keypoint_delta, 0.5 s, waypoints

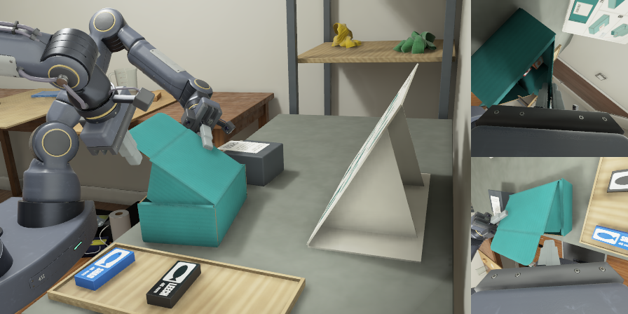R -197 260 818, 20 84 50, -21 54 -82, 0. L -84 307 1004, 14 32 -94, 55 -81 -20, 7. Base. Camera 1237, -2 31 95, 100 6 0

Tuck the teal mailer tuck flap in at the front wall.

R493436618523515463523513451 L500500500496508501503496499
